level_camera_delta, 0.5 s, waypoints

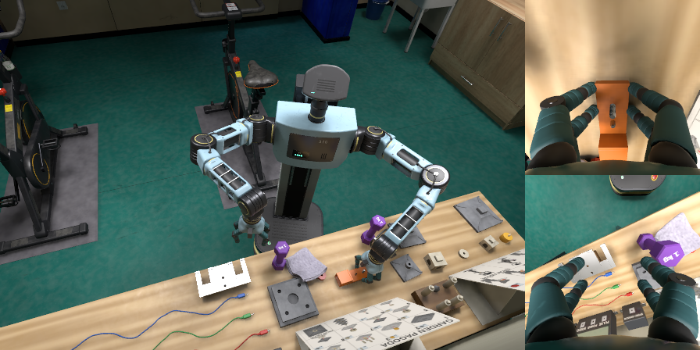R 3 981 505, 0 100 0, 99 0 -10, 74, tips 19 -45 131, 19 46 131, -19 46 131, -19 -46 131. L 460 1191 470, -1 100 0, 29 0 -96, 38, tips 19 27 130, 19 -28 131, -19 -27 131, -19 28 131. Base. Camera 1206, 3 78 62, 100 -4 0

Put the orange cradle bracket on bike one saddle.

R521502500500474500498t500501500i500499500m500499500r500501500 L500472500500500500485t500480493i500533486m500533486r500466486 B500500500
